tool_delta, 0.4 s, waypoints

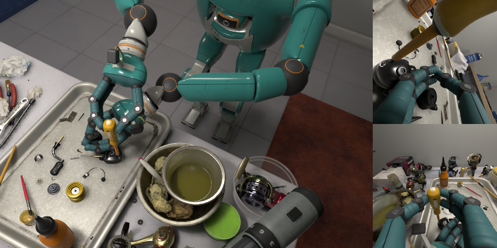R -107 475 328, -18 42 -89, -97 8 24, 17, tips 0 -18 145, 12 15 146, -12 16 146. L -175 593 351, -78 35 -51, -54 -80 27, 0, tips 0 7 145, 12 -1 145, -12 -2 146. Camera 1375, 8 81 58, 100 -9 0

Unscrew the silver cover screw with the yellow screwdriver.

R500499501468504515485t500516493i500486494m500489496 L498496502499500499500t500498499i500498500m500500500
